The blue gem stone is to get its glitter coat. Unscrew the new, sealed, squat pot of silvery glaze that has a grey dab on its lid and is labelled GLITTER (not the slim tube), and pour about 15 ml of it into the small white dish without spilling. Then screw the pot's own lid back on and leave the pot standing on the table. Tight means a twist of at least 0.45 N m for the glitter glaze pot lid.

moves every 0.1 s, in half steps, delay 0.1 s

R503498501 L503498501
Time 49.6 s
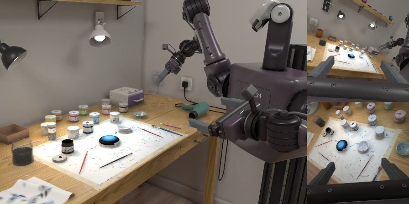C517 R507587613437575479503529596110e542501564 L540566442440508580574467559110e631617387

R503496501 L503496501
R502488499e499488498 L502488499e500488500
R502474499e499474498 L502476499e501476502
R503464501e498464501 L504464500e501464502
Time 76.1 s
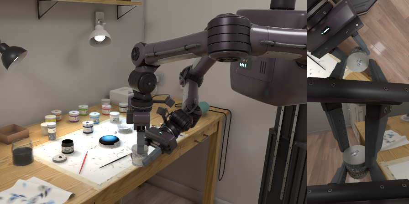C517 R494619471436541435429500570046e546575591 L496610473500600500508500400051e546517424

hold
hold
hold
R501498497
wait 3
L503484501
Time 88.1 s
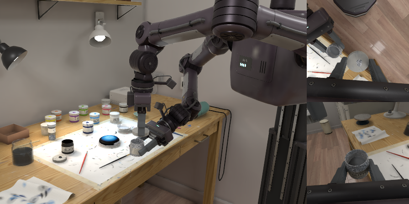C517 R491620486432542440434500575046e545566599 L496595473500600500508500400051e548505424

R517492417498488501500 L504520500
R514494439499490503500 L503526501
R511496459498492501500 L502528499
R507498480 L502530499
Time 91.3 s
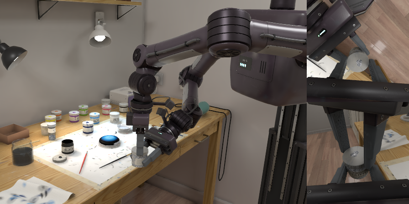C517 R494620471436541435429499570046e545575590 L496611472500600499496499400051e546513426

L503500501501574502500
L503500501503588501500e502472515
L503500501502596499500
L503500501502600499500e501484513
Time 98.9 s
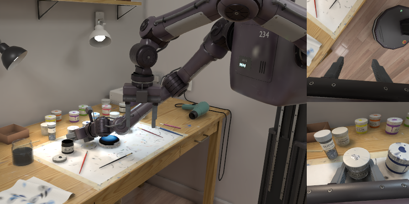C517 R413645577426541553558500581046e528578570 L496591473500600500600500504066e551494427

hold
hold
hold
R503494501
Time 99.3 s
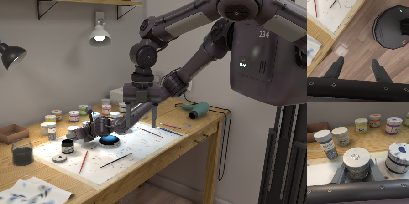C517 R413644577426541553558500581046e528578570 L496591473500600500600500504066e551494427

hold
hold
hold
R503498498
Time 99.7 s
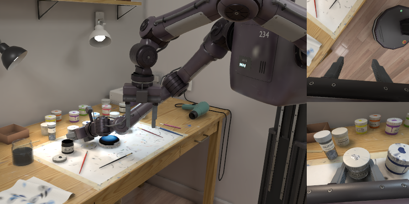C517 R413644577426541553558500581046e528578570 L496591473500600500600500504066e551494427

R503500498
hold
hold
hold
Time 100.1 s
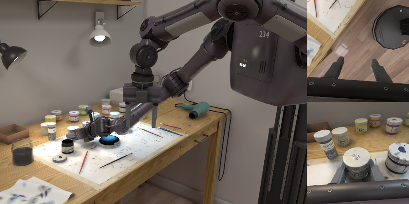C517 R413645577426541553558500581046e528578569 L496591473500600500600500504066e551494427

hold
hold
R503500498
hold
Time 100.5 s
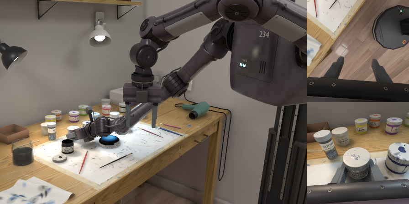C517 R413645577426541553558500581046e528578569 L496591473500600500600500504066e551494427

hold
R503500498500500500520
hold
hold
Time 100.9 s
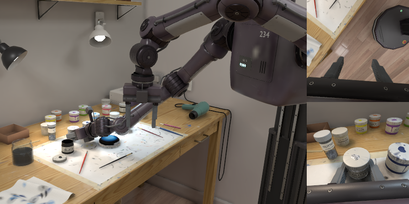C517 R413645577426540553558501581046e527578569 L496591473500600500600500504066e551494427

hold
hold
hold
R504488500
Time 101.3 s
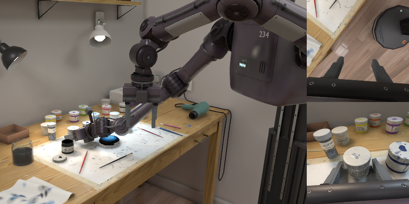C517 R413645577426541553558500581066e527578569 L496591473500600500600500504066e551494427

R508476498
R511460496499496498500
R518444492497492495500
R522432490496484493500
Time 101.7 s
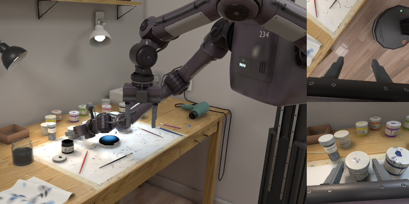C517 R415637576425543550556500583066e531576578 L496591473500600500600500504066e551494427

R527426487496476489500
R527426487495474487500e541466573
R524432486494476490500
R519448489495480491500
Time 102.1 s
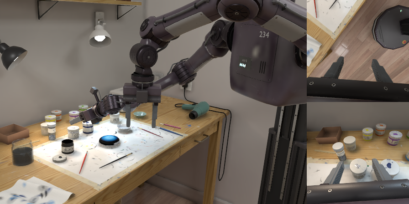C517 R420622573421551535540499592066e540568595 L496591473500600500600500504066e551494427

R514462492496486493500
R510476497497492495500
R506490499499496498500
hold
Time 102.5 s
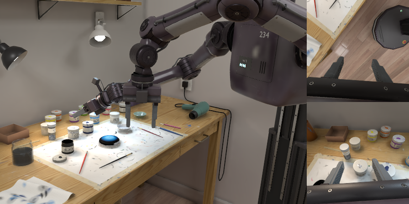C517 R422617572421554528533500594066e543565599 L496591473500600500600500504066e551494427

hold
hold
hold
hold
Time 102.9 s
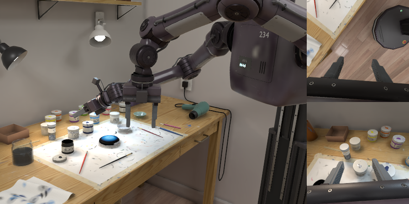C517 R422617572421554528533500594066e543565599 L496591473500600500600500504066e551494427

hold
hold
hold
hold
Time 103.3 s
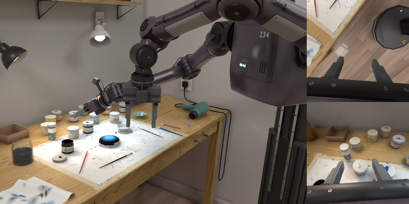C517 R422617572421554528533500594066e543565599 L496591473500600500600500504066e551494427

hold
hold
hold
hold
